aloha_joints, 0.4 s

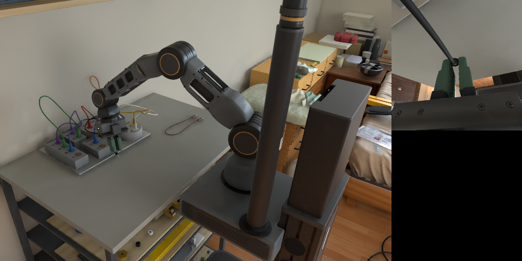R joints -11 47 83 11 67 23, 529 124 88, -30 13 -95, -31 -95 -3, 10. Torso joints 518. Base. Camera -283 806 772, 48 -72 -50, -82 -58 4
[-0.187, 0.815, 1.443, 0.201, 1.170, 0.396, 0.11, 0.518, 0.000, 0.000, 0.000]

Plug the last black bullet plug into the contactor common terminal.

[-0.160, 0.649, 1.639, -0.054, 0.670, 0.366, 0.00, 0.518, 0.000, 0.000, 0.000]
